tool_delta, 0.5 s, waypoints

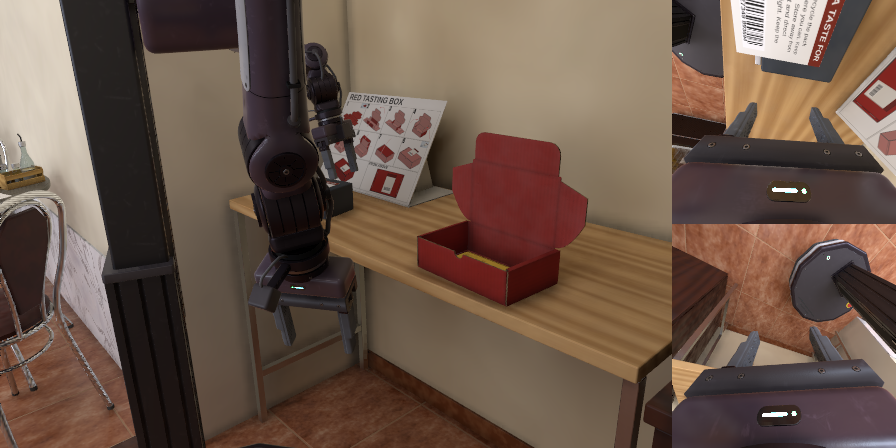R -44 382 645, 9 96 25, -95 0 32, 72. L -1 354 1402, 20 97 -16, 62 0 78, 76. Base. Camera 481, -2 33 94, 100 6 0

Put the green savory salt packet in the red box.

R500501500 L670565467496500488503 B500500500
